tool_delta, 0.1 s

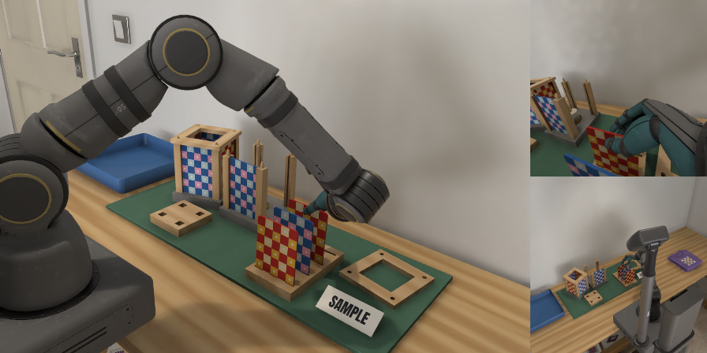R 99 422 790, -59 65 48, 65 4 76, 9, tips 13 29 105, 18 50 105, 3 49 106. Base. Camera 559, 1 41 91, 100 -3 0

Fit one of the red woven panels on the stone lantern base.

R497500510500500500491t500505500i500495500m500494500 B500500500
